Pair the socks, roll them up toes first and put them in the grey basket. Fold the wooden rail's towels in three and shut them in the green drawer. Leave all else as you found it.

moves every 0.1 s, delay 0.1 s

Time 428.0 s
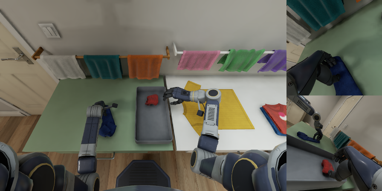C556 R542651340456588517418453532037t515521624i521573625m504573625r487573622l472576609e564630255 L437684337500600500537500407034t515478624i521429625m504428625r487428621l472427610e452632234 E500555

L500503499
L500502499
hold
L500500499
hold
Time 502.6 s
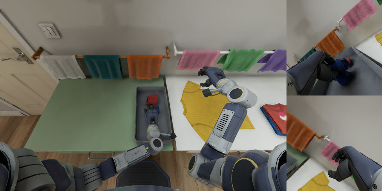C556 R581616353494586550491450586037t515521624i521573625m504573625r487573622l472576609e561631251 L518670330496574567504567426011t516462622i520435625m504436624r488440622l472438609e453632242 E500555

L499507492495500500500
L499507492495500500500
L499507491495500500500
L500507491495500499500
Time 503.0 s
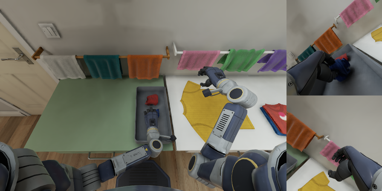C556 R581616353494586550491450586037t515521624i521573625m504573625r487573622l472576609e561631251 L519674327497579561504561421011t516462622i520435625m504436624r488440622l472438609e452632241 E500555

L500507492495500499500
L499507492496500500500
L499507493496500500500
L500507493497500500500
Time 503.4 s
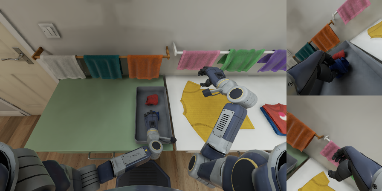C556 R581616353494586550491450586037t515521624i521573625m504573625r487573622l472576609e561631251 L519678323497584555504555416011t516462622i520435625m504436624r488440622l472438609e451632240 E500555

L500505494497500500500
L499503496
L499502498499500500500
hold
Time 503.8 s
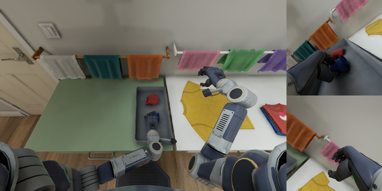C556 R581616353494586550491450586037t515521624i521573625m504573625r487573622l472576609e561631251 L519680321497586552504552415011t516462622i520436625m504436624r488440622l472438609e451632240 E500555

hold
hold
L499499500498500500500
L499498502496500499500
L499497503494500499500
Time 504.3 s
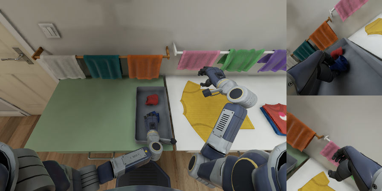C556 R581616353494586550491450586037t515521624i521573625m504573625r487573622l472576609e561631251 L519680321497586550504550414011t516462622i520436625m504436624r488440622l472438609e451632240 E500555

L499497504493500500500
L499497505492500500500
L499497506491500499500i500509498
L499497506491500499500
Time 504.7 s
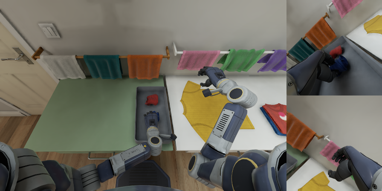C556 R581616353494586550491450586037t515521624i521573625m504573625r487573622l472576609e561631251 L519679323498592539505539408011t516462622i520436625m504436624r488440622l472438609e452632241 E500555

L499498505491500500500
L499499506491500500500m500503499
L499500506491500499500
L499500506491500499500r500501500l501501500
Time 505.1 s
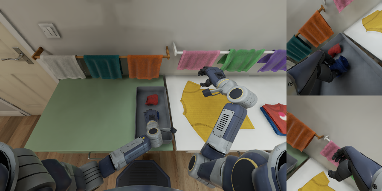C556 R581616353494586550491450586037t515521624i521573625m504573625r487573622l472576609e561631251 L518679325499596526505526404011t516462622i521436625m504436624r488440622l472438609e454632244 E500555

L499499505492500500500
L499499504493500500500
L500500503495500500500
hold
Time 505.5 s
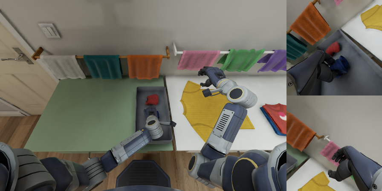C556 R581616353494586550491450586037t515521624i521573625m504573625r487573622l472576609e561631251 L518679327499599516505516401011t516462622i521436625m504436624r488440622l473439609e456632246 E500555

Lt501488496
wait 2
Li500509497m500504499
Lt501487495
L498500499
hold
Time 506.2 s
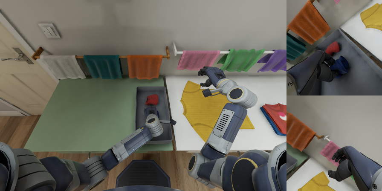C556 R581616353494586550491450586037t515521624i521573625m504573625r487573622l472576609e561631250 L518679327499599514506514401010t516462623i521437625m504437624r488441622l473439609e456632247 E500555

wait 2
Lt500489496i500508498m500503499
L500500499501500500500t499498499i500503499m500499500r500496500l500496500
L500500498502500500500t499508501i500498500m500497501r500493500l500493500
L500500498502501500500t499511502i500496501m500496501r500492500l500492500
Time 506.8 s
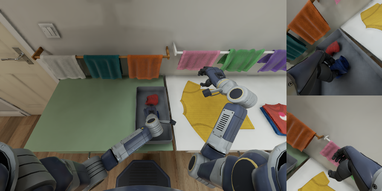C556 R581616353494586550491450586037t515521624i521573625m504573625r487573622l472576609e561631251 L518679327499599515506515401013t516464623i521436625m504436625r488439622l473436609e456632246 E500555

L499499498502501500500t499513501i500493500m500494500r500492500l500492500
L499499498502500500500t499510500i500495500m500496500r500496500l500496500
L500499497503500499500t500509500i500492500m500494500r500494500l500494500
L500498497t500503500i500497500m500497500r500497500l500497500
